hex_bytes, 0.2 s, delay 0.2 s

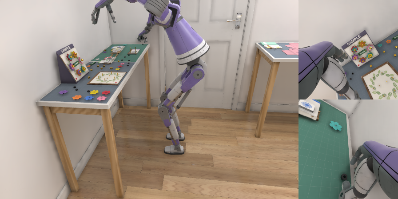R -98 525 2246, 0 100 0, -85 0 53, 29, tips 16 17 107, 16 77 108, 6 44 74, -10 40 66. L -268 166 1286, 0 100 0, 99 0 -16, 96, tips 15 12 123, 21 -106 124, 4 -106 125, -13 -107 122. Base. Camera 1346, -2 48 88, 100 5 0

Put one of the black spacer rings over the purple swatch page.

7F97F7839800800800CC98008008007FE7E57FA800800800800800800800800800800800800000800800800800800800800800800800800800800800800
